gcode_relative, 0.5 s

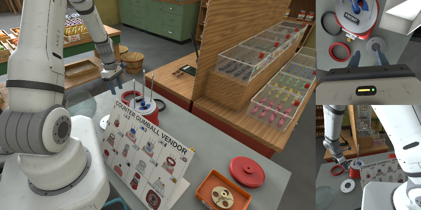R 317 401 223, 9 -10 -99, -75 -66 0, 50. Base. Camera 191 -361 722, 34 70 -63, 91 -42 2

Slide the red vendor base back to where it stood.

G91 G1 X-10.8 Y9.8 Z-103.1 A-5.7 B-5.5 C11.1 S49.7
